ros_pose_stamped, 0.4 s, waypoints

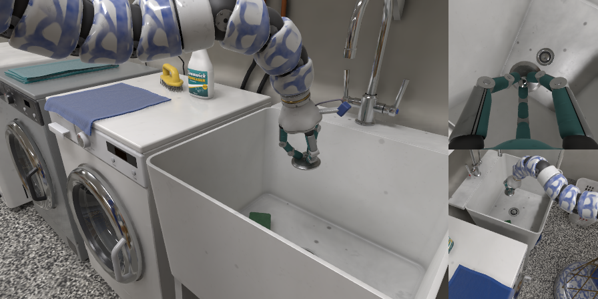R 421 -796 300, 19 -30 -93, -63 69 -36, 16, tips 0 -15 146, 13 8 146, -15 9 146. Camera -226 -580 643, 89 -3 -45, -4 -100 0
pose: {position: {x: 0.4212, y: -0.7964, z: 0.2998}, orientation: {x: -0.348, y: 0.920, z: -0.179, w: 0.037}}
gripper: {position: 0.0162}
thumb: {thumb_x: 0.0000, thumb_y: -0.0151, thumb_z: 0.1457}
index: {index_x: 0.0133, index_y: 0.0082, index_z: 0.1463}
middle: {middle_x: -0.0153, middle_y: 0.0086, middle_z: 0.1463}

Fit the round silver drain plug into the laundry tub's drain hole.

pose: {position: {x: 0.4035, y: -0.7933, z: 0.1891}, orientation: {x: -0.347, y: 0.920, z: -0.179, w: 0.038}}
gripper: {position: 0.0017}
thumb: {thumb_x: 0.0000, thumb_y: -0.0104, thumb_z: 0.1439}
index: {index_x: 0.0045, index_y: 0.0031, index_z: 0.1414}
middle: {middle_x: -0.0049, middle_y: 0.0035, middle_z: 0.1414}
